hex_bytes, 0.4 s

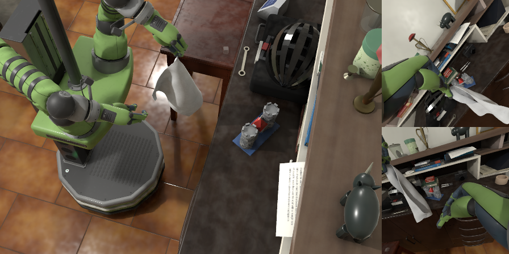R -154 1144 693, 44 70 56, 82 -6 -57, 11, tips 16 22 147, 15 61 143, 6 34 76. L -25 991 793, 36 93 10, -79 25 56, 0, tips 16 -28 147, 15 -43 145, 7 -37 68. Camera 2548, 1 88 48, 100 -1 0

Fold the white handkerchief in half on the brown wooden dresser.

800800800800800800E128008008008008008007FC805817800800800800800800FFF800800800800800800800800800
